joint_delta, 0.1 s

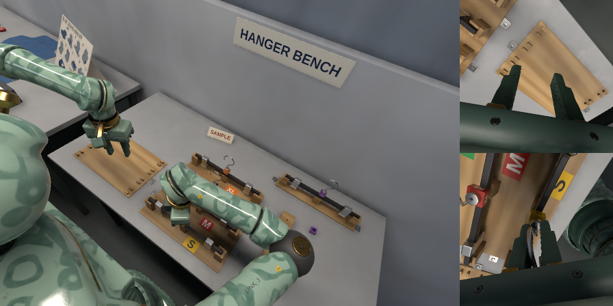R joints 92 27 -84 128 -136 119 113, 355 -70 117, 1 0 -100, -80 -61 -1, 12. L joints 132 52 -108 131 140 -100 136, 374 201 210, 0 0 -100, -50 87 0, 40. Torso joints 266. Base. Camera 168 -259 751, 60 26 -76, 53 -83 14

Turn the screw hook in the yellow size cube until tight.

R526501476497536464345540 B500500500
